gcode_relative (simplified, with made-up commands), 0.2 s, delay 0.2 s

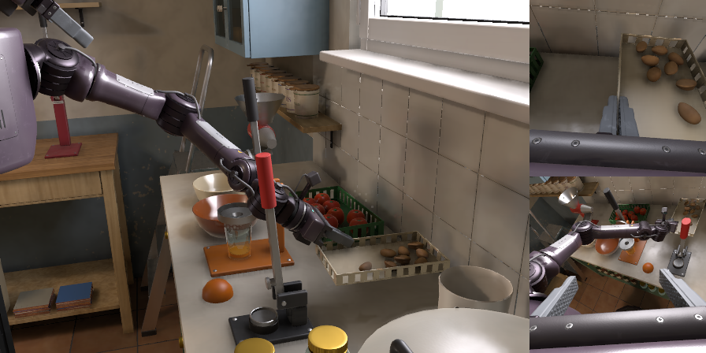R 372 47 600, 0 76 -65, 92 -26 -30, 110. L 677 456 121, 61 57 -55, 68 -73 0, 2. Camera 1068 -497 628, -50 80 -33, 85 52 -3

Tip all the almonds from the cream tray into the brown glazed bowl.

T2 G91 G1 X-6.4 Y-5.9 Z48.5 A0.0 B0.4 C-3.2 S0.4
